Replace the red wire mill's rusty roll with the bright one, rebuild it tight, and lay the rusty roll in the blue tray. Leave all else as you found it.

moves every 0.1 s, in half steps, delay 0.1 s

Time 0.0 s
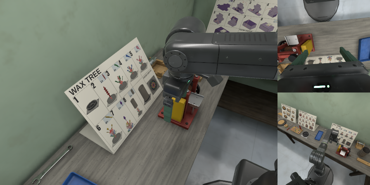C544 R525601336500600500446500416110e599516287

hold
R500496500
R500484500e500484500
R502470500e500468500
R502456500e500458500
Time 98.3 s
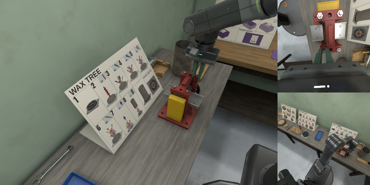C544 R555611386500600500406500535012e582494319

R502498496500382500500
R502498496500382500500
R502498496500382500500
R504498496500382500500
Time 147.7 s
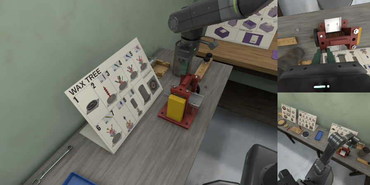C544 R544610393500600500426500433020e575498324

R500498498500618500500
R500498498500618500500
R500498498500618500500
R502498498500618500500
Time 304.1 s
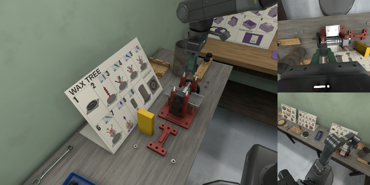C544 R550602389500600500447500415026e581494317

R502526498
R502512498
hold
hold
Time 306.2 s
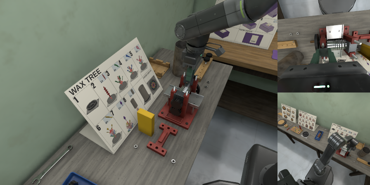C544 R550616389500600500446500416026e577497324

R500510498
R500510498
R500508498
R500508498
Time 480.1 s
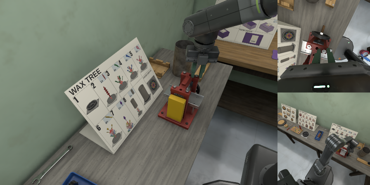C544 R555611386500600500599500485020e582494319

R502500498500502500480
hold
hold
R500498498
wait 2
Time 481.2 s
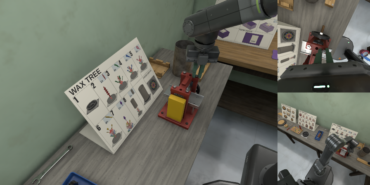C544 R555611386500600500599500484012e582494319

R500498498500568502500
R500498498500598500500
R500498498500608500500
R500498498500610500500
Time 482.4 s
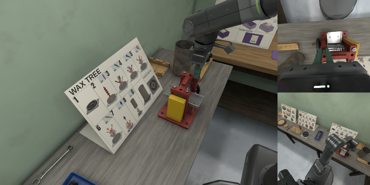C544 R555611386501600500431500427012e581494319

R500498500502610500500
R500498500502610500500
R500498500502610500500
R500498500500610500500
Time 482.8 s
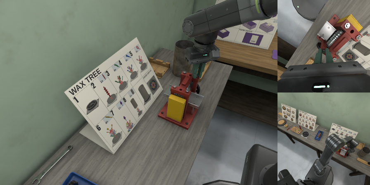C544 R555611386501600500400501500012e581494319

R500498500500610500500
R500498500502610500500
R500498500502610500500
R500498500502610500500
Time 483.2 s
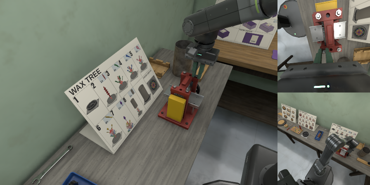C544 R555611386500600499432501573012e581494319

R500498500500612500500
R500498500500586500500
R500498500502542500500
hold
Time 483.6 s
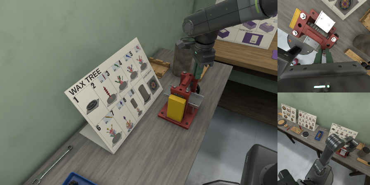C544 R555611386500600499493501600012e581494319

hold
hold
R500498498500500500510
R500498498500500500508
hold
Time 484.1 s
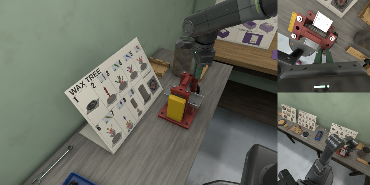C544 R555611386500600499495501600016e581494319

hold
R502500498
hold
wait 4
R498484498
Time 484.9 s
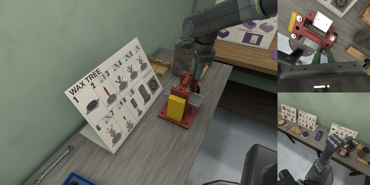C544 R555611386500600499495501600020e581494319

R494468494
R481466481502498502500
R464474468502494504480
R443484451502490504500
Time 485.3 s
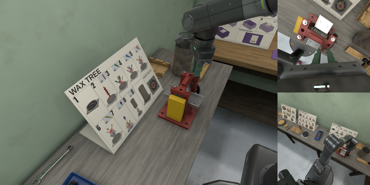C544 R551605383499600500493499600020e583492314

R427490438504488506500
R416498432504488506500
R414500432504486508500
R414506432504486508500
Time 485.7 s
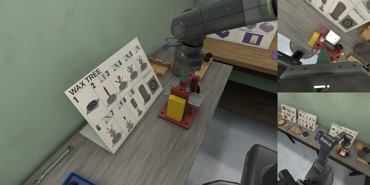C544 R534604369495600504484496599000e581491306

R412506432504486508500
R410510435504486508500
R411512437504486508500
R411514439504484508500
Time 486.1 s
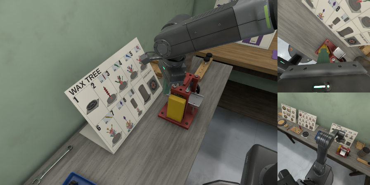C544 R515607355490599507474491596000e575492302

R409514441506484508500
R409514441506484508500
R407516443506484508500
R407518445506484508500
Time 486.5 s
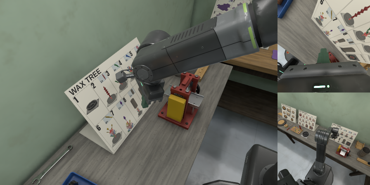C544 R495610342484598510463485592000e566494298

R405518447508484508500
R405520449508484508500
R405520451508484508500
R406522455508482508500
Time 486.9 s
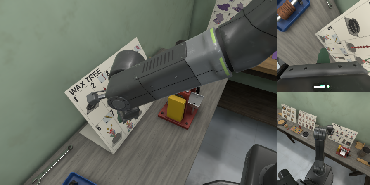C544 R475614331479597514453478586000e553500295

R404524457508482508500
R402526461510482507500
R402528463512480507500
R402530467512480507500
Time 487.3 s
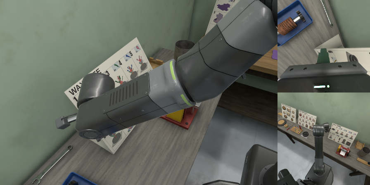C544 R454620322472594518443469576000e540508290

R400530471512480507500
R401532477512480507500
R401536481512480507500
R401542487514480507500
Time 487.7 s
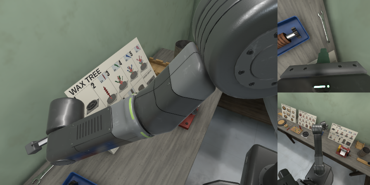C544 R432627317465591522435460564000e525521287

R406544493514482507500
R418546498512484505500
R434544501510486505500
R456538502508490504500
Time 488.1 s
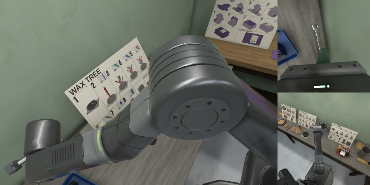C544 R415636315460588525429453553000e516533285

R478528503504494504500
R492514502
hold
hold
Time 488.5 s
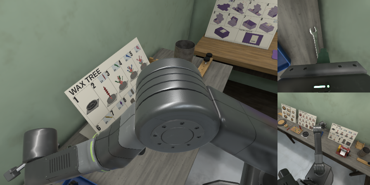C544 R410642315458587526428451549000e511541285

hold
hold
hold
R504498504
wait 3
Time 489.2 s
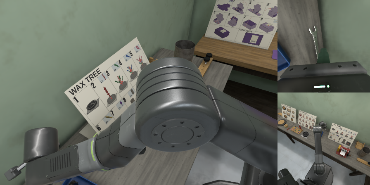C544 R411642316458587526428450549000e511541286

R498508502
R492520502
R488530503
R490534503
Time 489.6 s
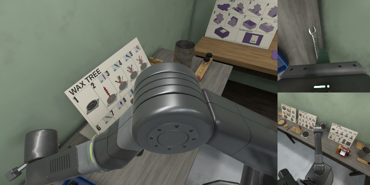C544 R409646316458587526428451549000e509544286

R496532502
R502526500500502498500
R510514495496502492500
R520506491489500483500
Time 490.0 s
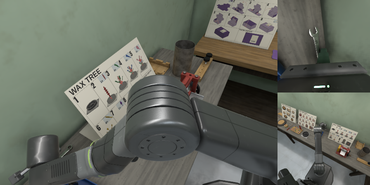C544 R408652316459588526428452550000e507548286

R527500487485500477500
R529500484483500475500
R527500483483500475500
R523498487485500477500
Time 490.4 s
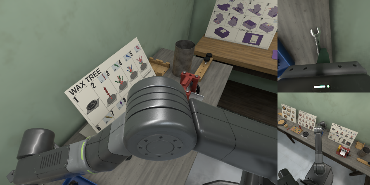C544 R414652313477596515421473555000e506550287

R514486493487500481500
R508474498489500485530
R510462493489500483500
R515458489487500479500
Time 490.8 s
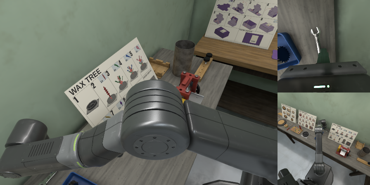C544 R416648311490599506418489556000e505553289

R515464487489500483500
R514474491491500488500
R510486493496500494500
R504494500
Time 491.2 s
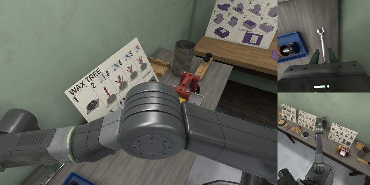C544 R418642309500600500417500557030e504554289

hold
hold
hold
R504510500
R504524500
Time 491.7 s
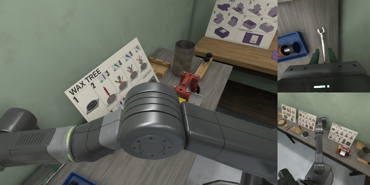C544 R418642309500600500418500557030e504555289

R504534500
R502536502
R502532502
R502524502
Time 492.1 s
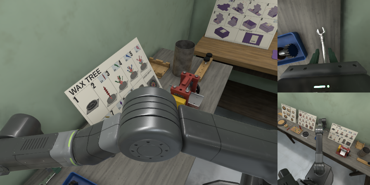C544 R418650309500600500418500557030e503559289

R504512500
hold
hold
R502496500500500500470
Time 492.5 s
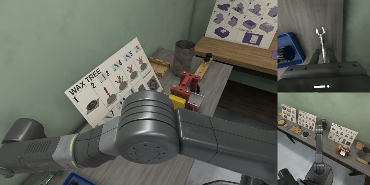C544 R418653309500600500418500557030e502559289

hold
hold
hold
hold
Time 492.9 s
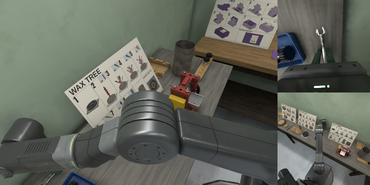C544 R418653309500600500418500557013e502560289

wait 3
R504480502500496500500
R510462501500488500500
R532442500500460500500
R558432501500430500500
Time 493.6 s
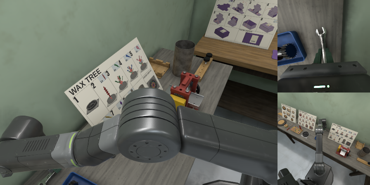C544 R420648309500600500414500550013e505553289

R578428504500406500500
R591434507500394500500
R599442511500390498500
R603446515500390498500
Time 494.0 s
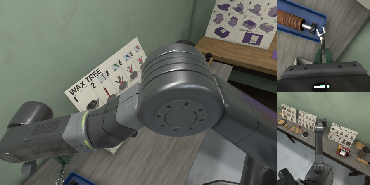C544 R436634310499600500402499482013e518529290

R603450517500392498500
R605452521500394498500
R607456522500396498500
R607460524500400500500
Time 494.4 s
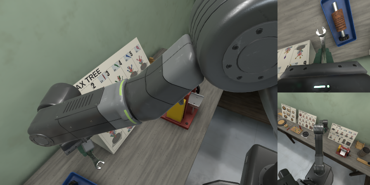C544 R458624314500600500445500417013e535512292

R606462527500404500500
R608464528500406498500
R608466530500408498500
R606468533500410500500
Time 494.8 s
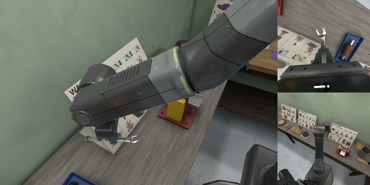C544 R481616320500600500513500401013e552500293

R606470535502412500500
R608472534502414498500
R608474534502418498500
R606476537500420498500
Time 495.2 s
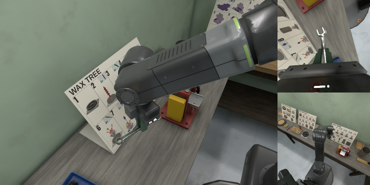C544 R501611326500600500564500424013e566494294

R606478539500420500500
R606480539500422500500
R608484540502424498500
R606486541502424498500
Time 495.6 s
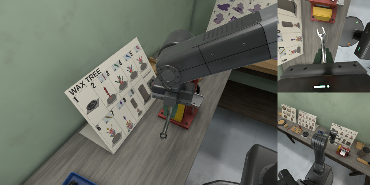C544 R526606335499600500598501479013e586488293

R602492541500428498500
R596498539500434498500
R576508530500448500500
R551518521502466500500
